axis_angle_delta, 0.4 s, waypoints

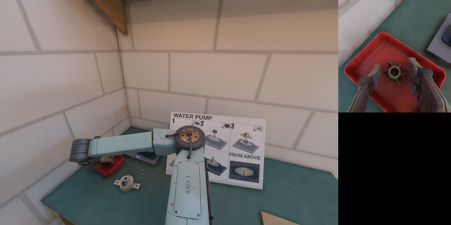R 745 303 37, 60 10 -79, 17 -99 0, 47. Base. Camera 248 -3 544, 90 -3 -44, -4 -100 0

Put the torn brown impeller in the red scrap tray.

position: 0.0 0.0 -0.3; rotation: 0.81 0.57 -0.14 0.1; gripper: 3.6
base: 0.0 0.0 0.0
